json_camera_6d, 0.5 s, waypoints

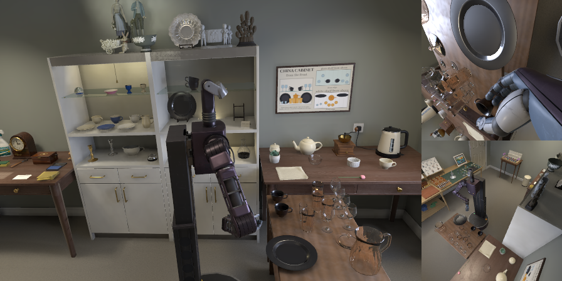R 249 406 1513, 71 -46 54, 33 89 32, 28, tips 12 19 104, 18 60 105, 3 60 105, -11 60 102, -23 62 92. Base. Camera 1790, -6 -94 -35
{"arm": {"position": [0.249, 0.406, 1.513], "rotation": [0.626, 0.049, -0.778, 0.331, 0.887, 0.323], "gripper": 0.028, "thumb": [0.012, 0.019, 0.104], "index": [0.018, 0.060, 0.105], "middle": [0.003, 0.060, 0.105], "ring": [-0.011, 0.060, 0.102], "little": [-0.023, 0.062, 0.092]}, "base": [0.000, 0.000, 0.000]}

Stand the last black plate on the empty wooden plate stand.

{"arm": {"position": [0.254, 0.520, 1.592], "rotation": [0.621, 0.390, -0.680, -0.094, 0.898, 0.430], "gripper": 0.028, "thumb": [0.012, 0.020, 0.104], "index": [0.018, 0.059, 0.105], "middle": [0.003, 0.060, 0.105], "ring": [-0.011, 0.059, 0.102], "little": [-0.023, 0.062, 0.092]}, "base": [0.000, 0.000, 0.000]}
